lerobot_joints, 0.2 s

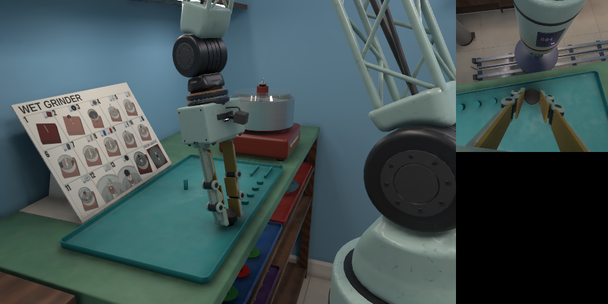R joints 20 22 143 -1 26 -1, 386 -131 38, -20 6 -98, 29 96 0, 40. Torso joints 22. Base. Camera 118 536 408, 35 -88 -31, -93 -37 0
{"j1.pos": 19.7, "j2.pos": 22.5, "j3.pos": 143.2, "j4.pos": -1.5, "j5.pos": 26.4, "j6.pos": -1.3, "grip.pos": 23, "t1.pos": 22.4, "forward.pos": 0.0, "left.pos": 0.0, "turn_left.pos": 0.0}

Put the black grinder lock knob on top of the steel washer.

{"j1.pos": 20.5, "j2.pos": 20.3, "j3.pos": 141.7, "j4.pos": -1.9, "j5.pos": 30.0, "j6.pos": -2.4, "grip.pos": 17, "t1.pos": 22.4, "forward.pos": 0.0, "left.pos": 0.0, "turn_left.pos": 0.0}
